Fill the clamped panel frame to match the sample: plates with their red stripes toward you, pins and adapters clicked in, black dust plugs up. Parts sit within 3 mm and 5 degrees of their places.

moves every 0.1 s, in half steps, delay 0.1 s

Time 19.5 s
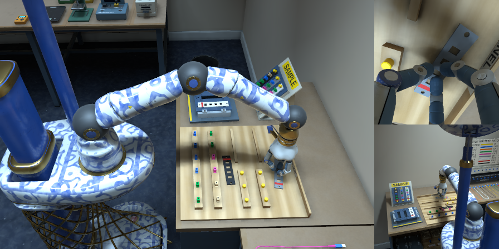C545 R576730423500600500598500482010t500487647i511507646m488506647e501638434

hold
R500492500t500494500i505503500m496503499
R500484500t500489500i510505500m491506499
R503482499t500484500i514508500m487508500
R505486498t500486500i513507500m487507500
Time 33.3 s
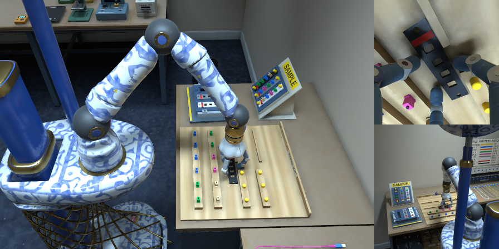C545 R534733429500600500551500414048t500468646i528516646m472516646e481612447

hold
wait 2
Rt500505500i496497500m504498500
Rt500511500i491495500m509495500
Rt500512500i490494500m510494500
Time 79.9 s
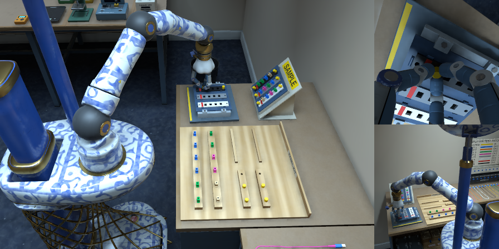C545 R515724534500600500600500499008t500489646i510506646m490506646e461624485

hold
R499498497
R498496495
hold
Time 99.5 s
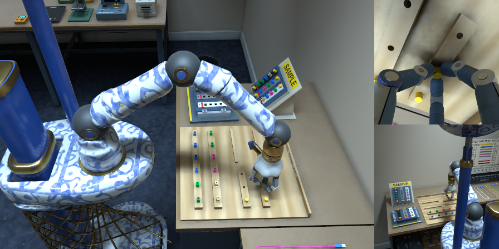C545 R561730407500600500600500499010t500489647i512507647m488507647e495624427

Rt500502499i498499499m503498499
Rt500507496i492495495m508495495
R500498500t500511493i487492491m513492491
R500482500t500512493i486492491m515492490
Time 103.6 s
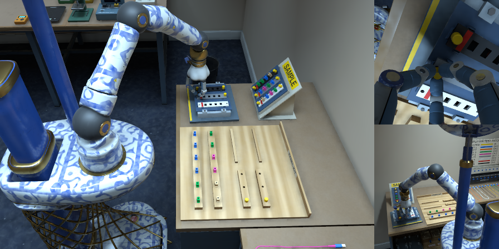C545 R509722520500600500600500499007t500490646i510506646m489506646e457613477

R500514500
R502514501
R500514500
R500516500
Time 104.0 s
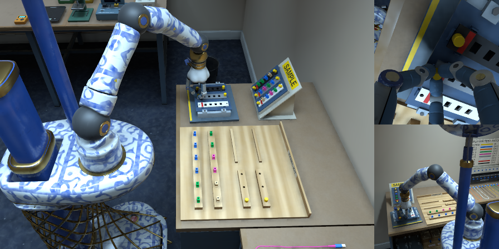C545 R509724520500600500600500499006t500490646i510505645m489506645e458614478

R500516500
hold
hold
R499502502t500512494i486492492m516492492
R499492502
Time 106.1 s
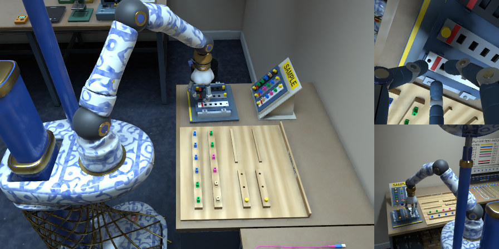C545 R514717502500600500600500499025t500479646i518510646m482510647e458606467

R528500397
R527500399
R529498400e512488466
R530500398
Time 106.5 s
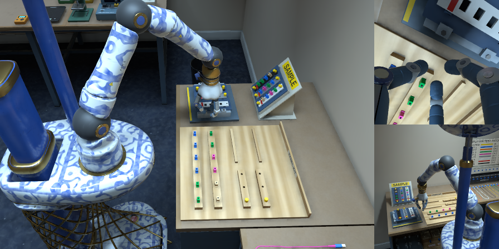C545 R519717483500600500600500500025t500479646i518510646m482510647e461603459

R531500396
R528500397
R528498397
R527498399
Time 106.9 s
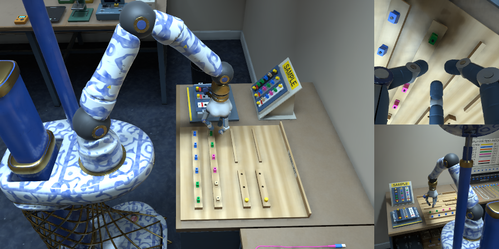C545 R526717460500600500600500500025t500479646i518510646m482510647e465601451

R528500397
R528500397
R528500397
R529500400
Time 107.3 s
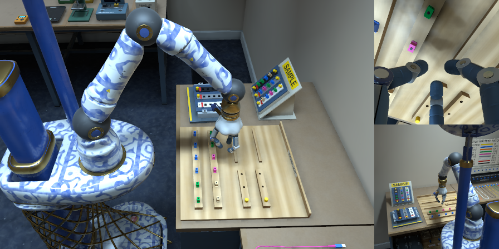C545 R532717437500600501600500500025t500479646i518510646m482510647e470601442

R530500398
R528500397
R527500399
R526504403e529522466
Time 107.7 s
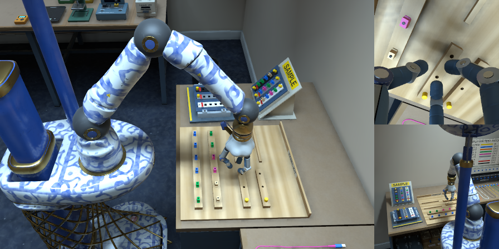C545 R539717412500600501600500500025t500479646i518510646m482510647e477605430

R523512411
R521522425
R517532440
R510538465
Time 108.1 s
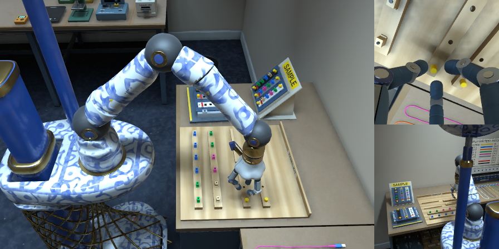C545 R544722395500600501600500499025t500479646i518510646m482510647e484612422

R505540487
R501534496
R500524500
hold
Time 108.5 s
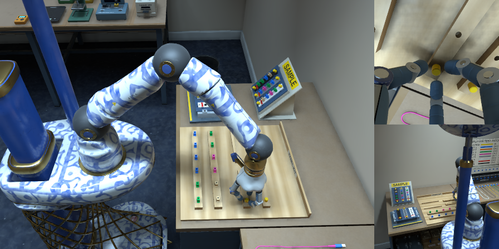C545 R545729393500600500600500499025t500479646i518510646m482510647e487615421

R500502500
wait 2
Rt500502500i498499500m503498499
Rt500504500i496498500m505497499
Ri496498500m505497500
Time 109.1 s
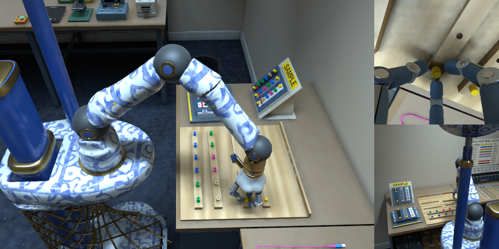C545 R545730393500600500600500499023t500480646i517510647m483509647e488615421

Rt500504500i496498500m504498500
Rt500504500i496498500m504498500
Rt500504500i496498500m504498500
Rt500504500i496497500m504498500
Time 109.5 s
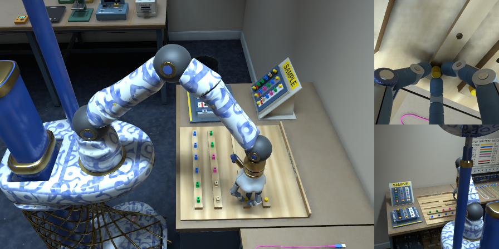C545 R545730393500600500600500499012t500485646i512507647m489507647e488615421

Rt500502500i495497500m501500500
Rt500502499i496498498m504498498
Rt500506496i491495494m510494494
Rt500508496i490494493m512493493
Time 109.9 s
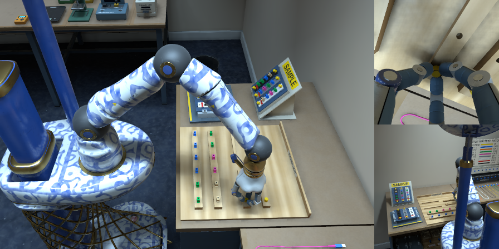C545 R545730393500600500600500499009t500486647i510506647m489506647e488615421

hold
Rm510494494
hold
hold
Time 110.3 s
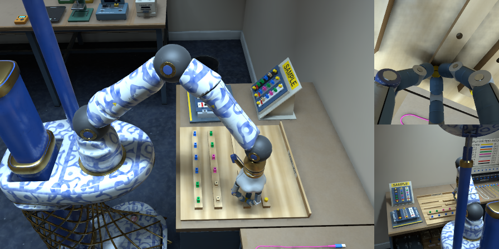C545 R545730393500600500600500499008t500487646i510506646m490505646e488615421

R500480500
R499460504
R497446520
R498442542
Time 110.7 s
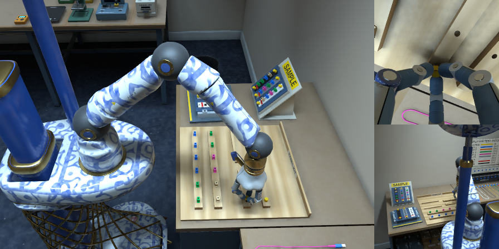C545 R545725394500600500600500499008t500487646i510505646m490505646e486613421

R497454569t500508496m511494494
R496470594t500509495i489494493m512493493
R496484607t500510495i488493492m513493492
R495494611
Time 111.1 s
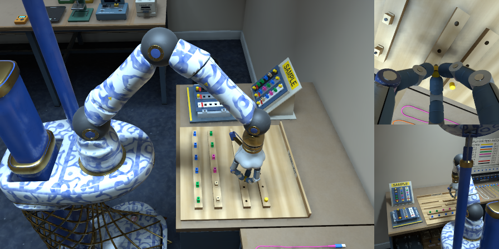C545 R544715408501600500600499499007t500487646i510506646m490505646e480607429

R495498611i488493493
R495500609
R495500609e490504552
R495500609
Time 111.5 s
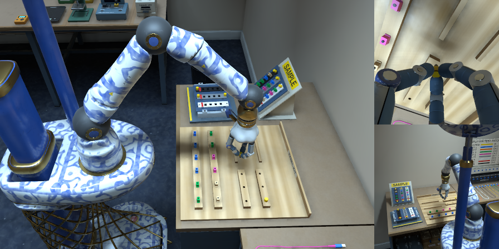C545 R543715435500600500600500499007t500487646i510506646m491505646e475606442

R495500611
R495500611
R495500611
R495500609
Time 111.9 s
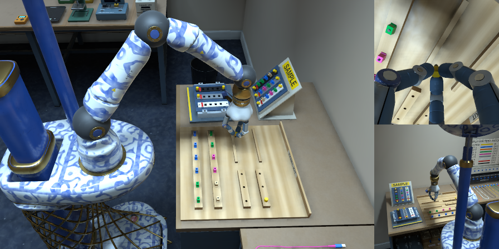C545 R541715460500600500600500499007t500487646i510506646m491505646e474608453

R495500609
R495500609i488492492m513492492
R496500607
R495500602t500510495i487492492m514491491
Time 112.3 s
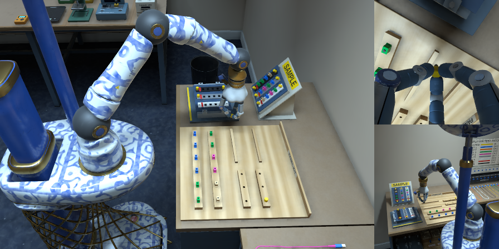C545 R540715481500600499600500499007t500487646i510506646m491505646e473612460

R496502590
R496504577t500507496i491495495m509494494
R496508564t500508496i490494494m511493493
R497510550t500509496i489493494
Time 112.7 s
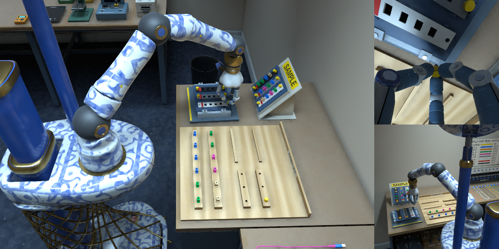C545 R539715503500600499600500499007t500487646i510505646m491505646e474620471

R498514529t500510495i489493493m512493492
R499516510m512493493
R499510502i488493493
hold
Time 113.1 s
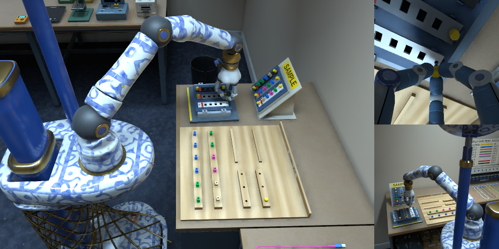C545 R539718509500600500600500499007t500487646i510505646m491505646e474622473

hold
hold
R503504499t500511495i487492492m514491492
R503508497t500512494m514491491
R501508496i486492491
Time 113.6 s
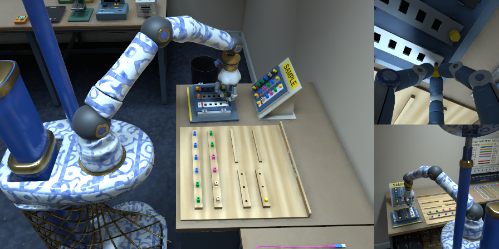C545 R539719509500600500600500500007t500487646i510505646m491505646e475623473

R499506497
R500508500
R500510500
R500512500
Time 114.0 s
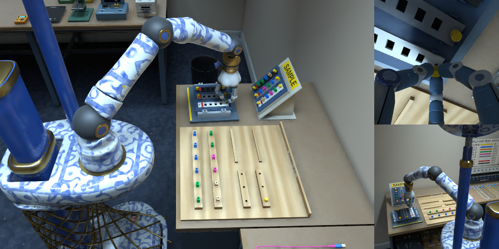C545 R539721508500600500600500500007t500487646i510505646m491505646e475623473

R500514500
R500514500
R500514500i486491491m515491490
R500516500t500513493m516490489
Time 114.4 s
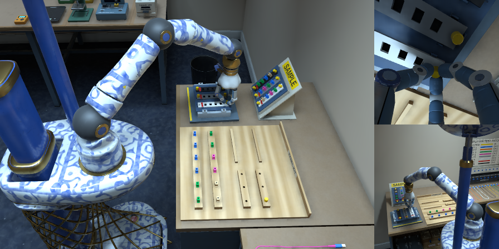C545 R539724508500600500600500499007t500487646i509505646m491505646e476625473

R500518500e499510510
Rm516491490
Rt500512494i484491490
hold
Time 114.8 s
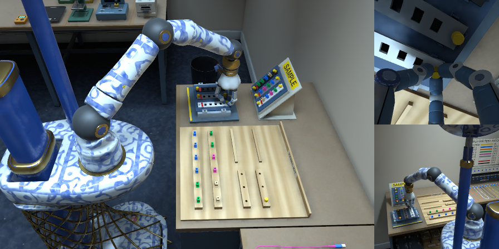C545 R539724508500600500600500499006t500488645i509505645m491505645e475625474

hold
R499502502
R499492502t500511495i485491491m515492491
R499492502
Rt500511495i486492492m515492491
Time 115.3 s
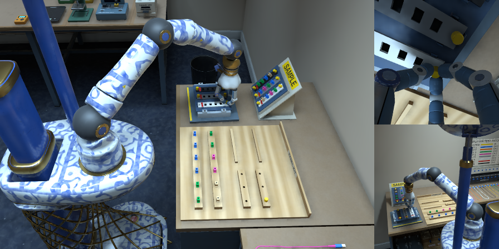C545 R539724508500600500600500499007t500487646i509505646m491505646e475625474

Rt500510495i488493492m514493491
Rt500509495i489493493m512493492
Rt500506497i492495495m509495495
R500496500t500502499i497498498m503498498
R500498500t500499500i501500500m500501500
Rt500499500i501501500m499501500
R498494499t500499500i501501500m499501500
R498480499t500498500i502501500m499501500
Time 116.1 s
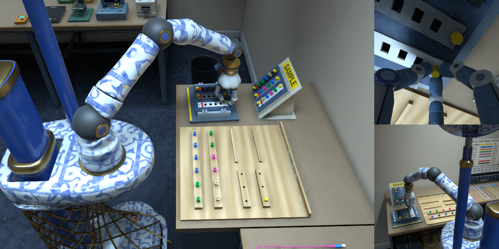C545 R539723508500600500600500500011t500485646i511507646m488506647e475624474

R500470494t500495500i506503500m495503500
R506474466t500495500i507504500m494504500
R512484436
R517490417t500498500
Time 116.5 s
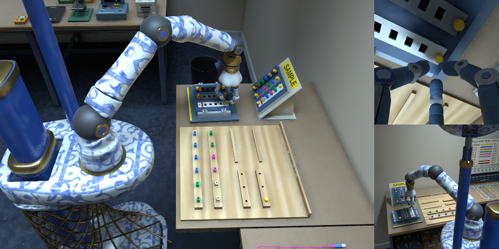C545 R541718501500600500600500500023t500480646i517510646m483509647e474620470

R517494404
R517498398
R519500399
R520500397
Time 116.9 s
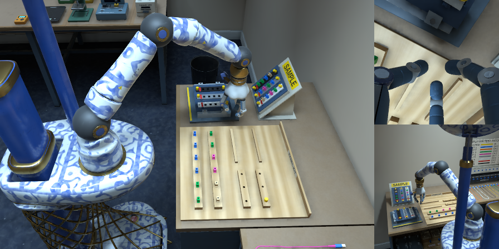C545 R545717480500600500600500500026t500479646i518511646m482510647e476614460

R520498397
R518498396
R519500399
R519500399
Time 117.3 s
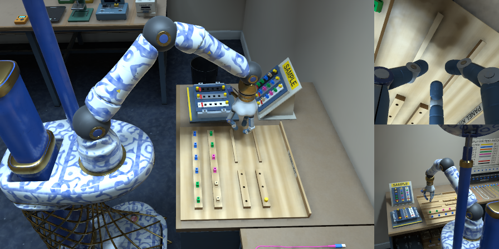C545 R548717460500600500600500500026t500479646i518511646m482510647e479612452

R519500399
R517500398
R520500397e517506464
R519498399
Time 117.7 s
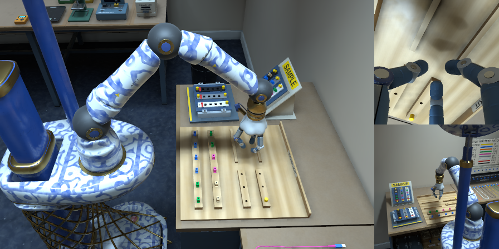C545 R553717437500600501600500500026t500479646i518511646m482510647e483612442

R519500399
R518500396
R517502398
R517506406
